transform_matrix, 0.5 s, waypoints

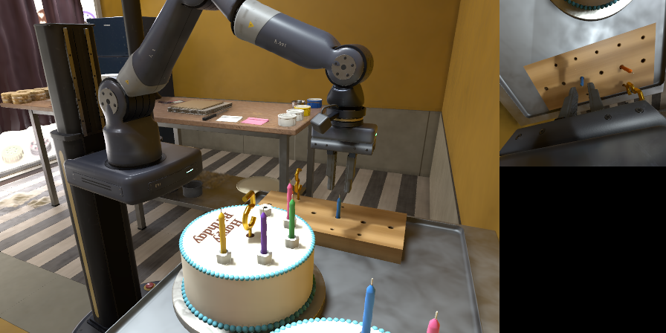R 631 28 107, -1 -1 -100, -99 -12 1, 22. Base. Camera 825 -585 378, -52 78 -35, 84 54 -2
matrix: 0.124 -0.992 -0.008 0.631 -0.992 -0.124 -0.011 0.028 0.010 0.009 -1.000 0.107; gripper: 0.022
base: 0.000 0.000 0.000

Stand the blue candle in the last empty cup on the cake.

matrix: 0.124 -0.992 -0.004 0.631 -0.992 -0.124 -0.010 0.029 0.009 0.005 -1.000 0.095
